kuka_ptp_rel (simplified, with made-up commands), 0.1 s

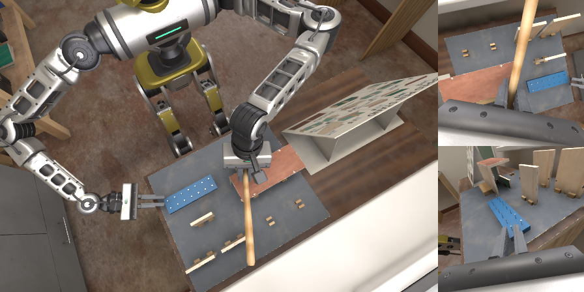R joints 31 73 -62 93 -26 41 -103, 432 -258 50, 36 83 -42, 92 -40 0, 12. L joints 97 18 -92 87 -95 77 43, 520 6 204, 28 -15 -95, -45 -89 1, 12. Torso joints 385. Base. Camera 621 -86 806, -33 11 -94, 47 88 -6

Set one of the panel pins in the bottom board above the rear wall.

R: PTP_REL {A1 2.11, A2 -0.27, A3 -2.53, A4 -0.09, A5 0.81, A6 -0.64, A7 -0.47}
L: PTP_REL {A1 0.05, A2 0.00, A3 0.03, A4 -0.03, A5 0.06, A6 0.05, A7 -0.04}
L: GRIP(0.0)
